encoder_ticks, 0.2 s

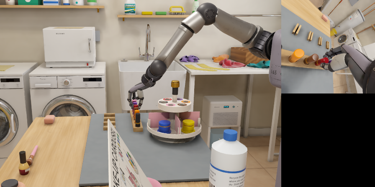R joints 123 13 -5 85 -81 -21 105, 586 -322 78, 0 0 -100, 70 -71 0, 15, tips 13 24 105, 20 52 106, 5 52 106, -8 34 56. Torso joints 834. Base. Camera 1023 927 486, -33 -91 -26, -94 34 1
3449,2193,1988,3020,1129,1813,3244,15,13,24,105,20,52,106,5,52,106,-8,34,56,834,0,0,2048

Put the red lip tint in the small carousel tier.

3448,2194,1988,3020,1129,1813,3243,1,14,36,101,19,46,104,5,48,104,-8,34,53,834,0,0,2048
